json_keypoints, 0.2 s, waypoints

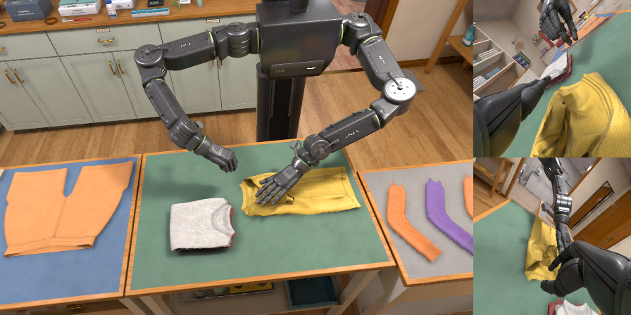R 453 -284 898, 5 17 -98, 34 92 18, 10, tips 12 24 105, 13 55 105, 6 36 63, -8 34 56, -18 33 50. L 527 -138 833, 14 -24 -96, -48 83 -27, 23, tips 47 -87 62, 22 -120 81, 4 -126 90, -15 -122 82, -33 -103 71. Base. Camera 1080 -286 1695, -64 3 -77, 9 99 -4
{"right": {"points": [447.8, -305.0, 1015.9, 448.3, -297.8, 895.2, 458.5, -270.4, 900.5], "thumb": [12.4, 23.6, 104.6], "index": [12.6, 55.4, 105.4], "middle": [5.5, 36.5, 62.5], "ring": [-8.2, 34.0, 55.5], "little": [-18.2, 32.9, 49.6]}, "left": {"points": [510.2, -109.2, 948.4, 516.4, -119.5, 827.1, 537.0, -155.5, 838.9], "thumb": [47.0, -87.3, 62.4], "index": [22.3, -120.1, 81.4], "middle": [4.0, -125.8, 89.6], "ring": [-14.8, -121.7, 82.1], "little": [-33.4, -103.1, 71.5]}, "base": [0.0, 0.0, 0.000]}

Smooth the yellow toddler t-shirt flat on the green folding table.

{"right": {"points": [444.7, -305.7, 1007.4, 446.4, -292.4, 887.2, 453.1, -264.4, 894.1], "thumb": [12.4, 23.7, 104.6], "index": [12.5, 55.1, 105.3], "middle": [5.7, 36.6, 61.9], "ring": [-8.2, 34.1, 55.3], "little": [-18.0, 32.9, 49.6]}, "left": {"points": [519.4, -100.2, 949.1, 523.4, -111.3, 827.8, 538.9, -149.9, 839.5], "thumb": [46.9, -87.4, 62.5], "index": [22.3, -120.0, 81.4], "middle": [4.0, -128.5, 85.8], "ring": [-14.7, -121.6, 82.4], "little": [-33.3, -102.9, 71.6]}, "base": [0.0, -0.1, 0.000]}
